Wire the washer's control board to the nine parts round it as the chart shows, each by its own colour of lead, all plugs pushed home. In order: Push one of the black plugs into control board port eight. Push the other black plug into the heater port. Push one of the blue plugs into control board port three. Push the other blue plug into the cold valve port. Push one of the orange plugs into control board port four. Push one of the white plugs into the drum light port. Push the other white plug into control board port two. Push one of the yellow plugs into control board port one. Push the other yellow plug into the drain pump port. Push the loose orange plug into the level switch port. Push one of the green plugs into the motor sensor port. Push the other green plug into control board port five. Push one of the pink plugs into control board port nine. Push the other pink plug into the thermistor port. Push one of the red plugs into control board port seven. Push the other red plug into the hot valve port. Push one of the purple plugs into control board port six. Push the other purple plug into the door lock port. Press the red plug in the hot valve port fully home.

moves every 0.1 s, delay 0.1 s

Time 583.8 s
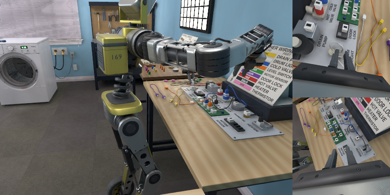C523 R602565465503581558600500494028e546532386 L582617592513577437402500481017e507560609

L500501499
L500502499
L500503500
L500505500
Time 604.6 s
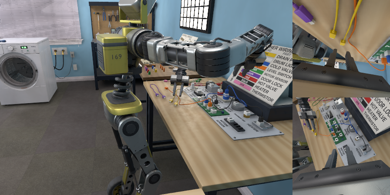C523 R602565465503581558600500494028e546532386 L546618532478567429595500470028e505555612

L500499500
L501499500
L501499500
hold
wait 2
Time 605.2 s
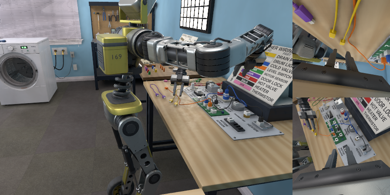C523 R602565465503581558600500494028e546532386 L547617532478567429595500470028e505555612

L498512492
L495523485500501500500
L495524486
L497519490
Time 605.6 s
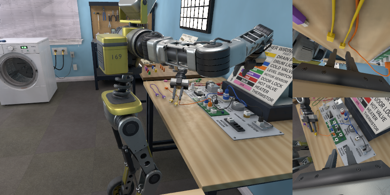C523 R602565465503581558600500494028e546532386 L545623528477567429595500469028e506558610

L498513495500500500500
L499507498
L500503499
hold
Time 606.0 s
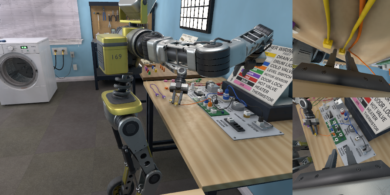C523 R602565465503581558600500494028e546532386 L545628526477567429595500469028e507562608

L500500500
L500500500500500500472
hold
hold
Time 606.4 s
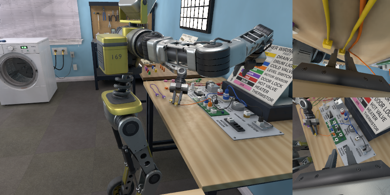C523 R602565465503581558600500494028e546532386 L545629526477567429595500469017e507562607

hold
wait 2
L500480500
L501460501499502498500e500477511
L503449502498508489500
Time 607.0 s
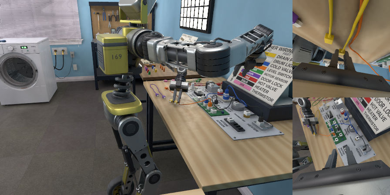C523 R602565465503581558600500494028e546532386 L545623526478567429595499469017e507561608

L505448502496515481500
L509454504494520474500
L513463505494523470500
L517472507494525468500
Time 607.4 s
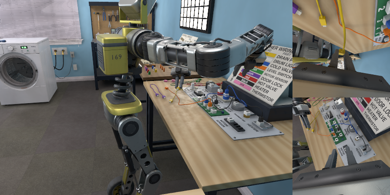C523 R602565465503581558600500494028e546532386 L548602527482569430580468449017e505551613

L521480509495526467500e502494500
L523487510496526467500e502498499
L524490510497526467500e504501497
L525494510498526467500
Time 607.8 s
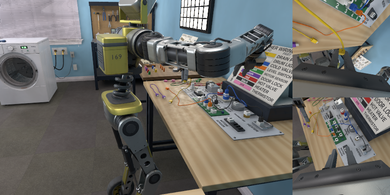C523 R602565465503581558600500494028e546532386 L557593531490572431530436429017e505549614

L526497511498527467500
L526500511499527467500
L526502511500527467500
L525505511501527467500
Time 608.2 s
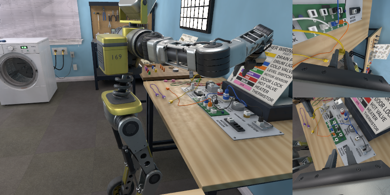C523 R602565465503581558600500494028e546532386 L568592536499573432467435431017e507551612

L524508510502527467500
L523513510503527467500e504507494
L521517508503527467500e503509494
L516528507504526469500e500515494
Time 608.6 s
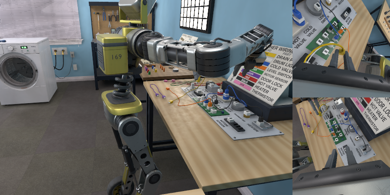C523 R602565465503581558600500494028e546532386 L579597541507574433417467455017e510555609

L511537505505524472500
L507542503503515482500
L503541501501505493500
L500526500
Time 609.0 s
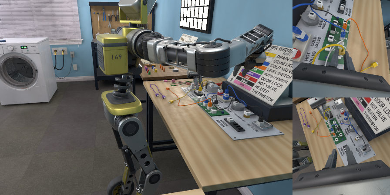C523 R602565465503581558600500494028e546532386 L583613543512574434402499480017e509563605

hold
L500500500
hold
L500500500500501500500
L500501500
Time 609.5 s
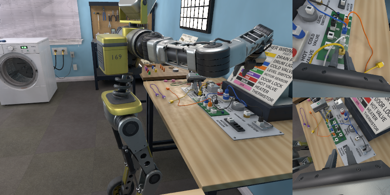C523 R602565465503581558600500494028e546532386 L583617542513574434402500480017e509566604

L501503500500500499500
L501505500
L500506500
L500507499
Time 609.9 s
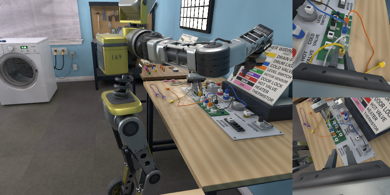C523 R602565465503581558600500494028e546532386 L583619543513574434402500481017e509567603

L500508498501500500500
L500511497502500501500
L501515496503500501500
L501517496
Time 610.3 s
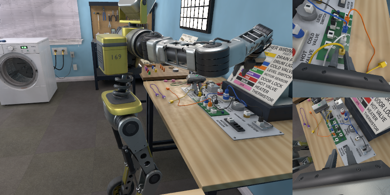C523 R601565465504581558600500494028e546532386 L583620542513574434402501481017e509567603

hold
L500506498500499500500
L500501499499500500500
L500499500499500500500
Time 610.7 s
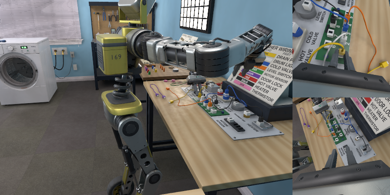C523 R601565465504581558600500494028e546532386 L583621542513575435402501481017e509568602

L500498500
hold
hold
L500498500499500500511
hold
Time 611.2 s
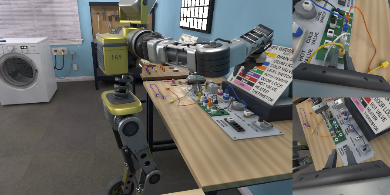C523 R602565465503581558600500494028e546532386 L583621542513575435402501481017e509568602

hold
hold
hold
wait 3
L500501500
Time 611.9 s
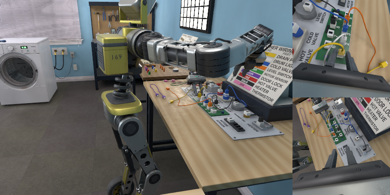C523 R602565465503581558600500494028e546532386 L583621543513574434402500481028e509568603

hold
hold
L499499501502500500500e502494502
L498490508511500502500
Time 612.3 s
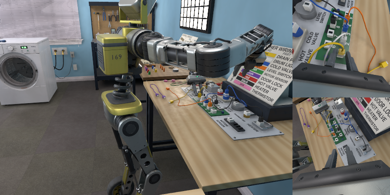C523 R602565465503581558600500494028e546532386 L583621543513574434402500481028e509568602

L497481516522500504500
L496479518527500505500
L497479515525500505500
L499467509515500503500
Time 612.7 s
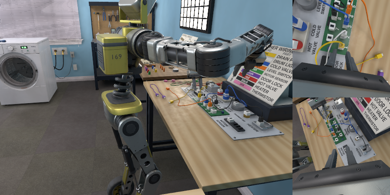C523 R602565465503581558600500494028e546532386 L582613549508592461402501481028e513557605

L500453503506500502500e507472502
L500446501501500501500e505471503
L500449500
L500469499
